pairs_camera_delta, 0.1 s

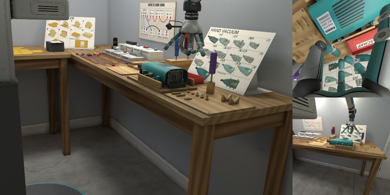R 193 -199 1373, -4 96 27, 76 -15 63, 16, tips 0 -17 133, 113 -36 129, 9 13 133, -9 13 132, -112 -36 130. Base. Camera 1179, 4 -96 -27

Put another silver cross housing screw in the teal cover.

position x=+0 y=+0 z=+0 grip=+1 thumb thumb_x=+0 thumb_y=-1 thumb_z=+0 index index_x=+0 index_y=+0 index_z=+0 middle middle_x=+0 middle_y=+0 middle_z=+0 ring ring_x=+0 ring_y=+0 ring_z=+0 little little_x=-1 little_y=-1 little_z=-1 | base forward=-31 left=-41 turn_left=+0.0
